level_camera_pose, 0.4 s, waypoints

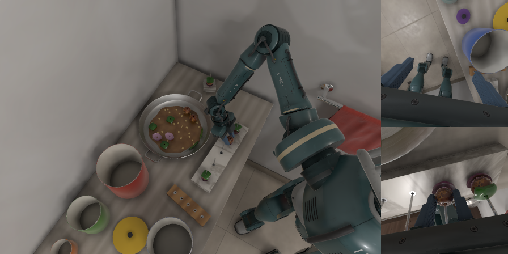R 172 1023 471, 35 91 -22, 55 -1 84, 32. L 27 780 -72, 0 100 0, -42 0 91, 110. Base. Camera 1083, 0 89 46, 100 -1 0
R543756368535591478555499584032 L507695232500600500458500591110 B500500500

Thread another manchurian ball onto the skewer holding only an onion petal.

R543756368535591478555499584042
